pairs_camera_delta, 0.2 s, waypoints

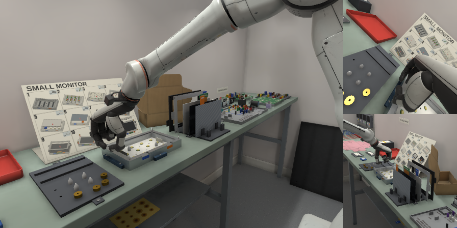R -211 123 686, -1 96 27, -86 -14 48, 6, tips 24 47 154, 25 87 156, 9 62 105, -14 57 94, -30 55 85. Base. Camera 339, -2 -97 -25

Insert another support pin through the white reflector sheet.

position x=-20 y=+8 z=-29 rotation rx=+0.1 ry=+13.3 rz=+3.4 grip=+1 thumb thumb_x=+0 thumb_y=+0 thumb_z=+0 index index_x=+0 index_y=+1 index_z=+0 middle middle_x=+0 middle_y=+0 middle_z=+0 ring ring_x=+0 ring_y=+0 ring_z=+0 little little_x=+0 little_y=+0 little_z=+0 | base forward=+0 left=+0 turn_left=+0.0
